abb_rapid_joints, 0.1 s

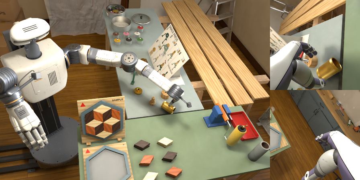R joints 133 42 -87 85 -86 97 -136, 538 -219 1281, 0 0 -100, 100 0 0, 96, tips 15 -12 123, 21 106 124, 4 106 125, -13 107 122, -28 104 102. L joints 97 38 -113 33 72 -96 86, 622 578 923, -21 -4 -98, 13 -99 1, 69, tips 15 -5 124, 24 -89 125, 6 -89 126, -10 -40 66, -22 -39 60. Torso joints 615. Base. Camera 1053 -301 2032, -44 50 -75, 68 73 9
T_ROB_R: MoveAbsJ [132.9,42.1,-87.2,85.4,-86.2,97.1,-136.4], vmax, fine, tool0;
T_ROB_R: g_MoveTo 96.0;
T_ROB_R: Set_thumb [14.9,-12.0,123.1];
T_ROB_R: Set_index [21.1,105.6,124.2];
T_ROB_R: Set_middle [3.9,106.3,125.3];
T_ROB_R: Set_ring [-12.5,106.7,121.6];
T_ROB_R: Set_little [-28.1,104.4,102.2];
T_ROB_L: MoveAbsJ [96.9,38.1,-112.9,32.8,71.9,-95.7,85.7], vmax, fine, tool0;
T_ROB_L: g_MoveTo 69.3;
T_ROB_L: Set_thumb [15.1,-4.8,124.4];
T_ROB_L: Set_index [23.7,-89.1,125.2];
T_ROB_L: Set_middle [6.1,-89.1,125.6];
T_ROB_L: Set_ring [-10.4,-40.1,66.0];
T_ROB_L: Set_little [-21.6,-39.3,59.6];
Set_torso [614.9];
Set_base [0.0,0.0,0.0];

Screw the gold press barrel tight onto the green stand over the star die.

T_ROB_R: MoveAbsJ [132.9,42.1,-87.1,85.4,-86.1,97.2,-136.3], vmax, fine, tool0;
T_ROB_L: MoveAbsJ [91.9,33.4,-112.2,21.6,72.0,-93.1,80.4], vmax, fine, tool0;
T_ROB_L: g_MoveTo 69.2;
T_ROB_L: Set_thumb [15.2,-4.9,124.4];
T_ROB_L: Set_index [23.7,-89.2,125.2];
T_ROB_L: Set_middle [6.1,-89.2,125.6];
T_ROB_L: Set_ring [-10.5,-40.2,66.0];
T_ROB_L: Set_little [-21.2,-39.6,59.3];
